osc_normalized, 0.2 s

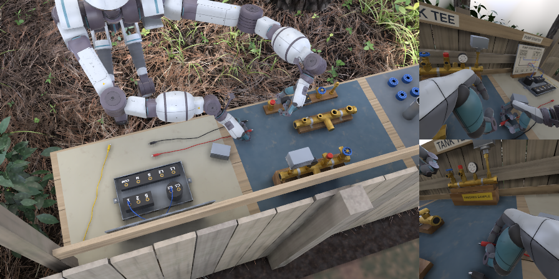R 780 504 11, -1 65 -76, 100 3 1, 0, tips 24 44 133, 27 69 136, 9 55 79. L 780 626 199, -9 -66 -74, -99 14 0, 12, tips 24 -35 133, 26 -81 135, 9 -54 93. Base. Camera 1549 -33 1701, -41 18 -89, 29 96 6

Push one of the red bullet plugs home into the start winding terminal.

[-0.067, -0.108, 0.248, -0.174, -0.154, 0.167, 0.99, 0.000, 0.000, 0.000, 0.000, 0.000, 0.000, 0.000, 0.000, 0.000, 0.000, 0.000, 0.000, 0.000, 0.000, 0.000, 0.79, 0.000, 0.000, 0.000, 0.000, 0.000, 0.000, 0.000, 0.000, 0.000, 0.000, 0.000, 0.000]
